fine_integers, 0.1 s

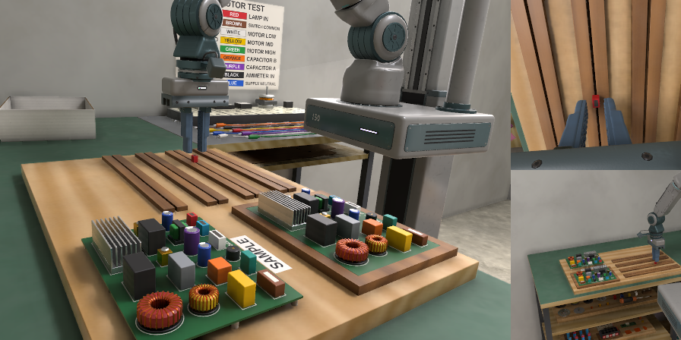R 555 98 59, 0 -1 -100, 99 14 -1, 18. Camera 784 785 216, -45 -86 -26, -89 45 6
55523,9775,5925,20579,23688,-154,1833

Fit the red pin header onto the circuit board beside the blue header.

55532,9785,4313,20590,23681,-154,1833
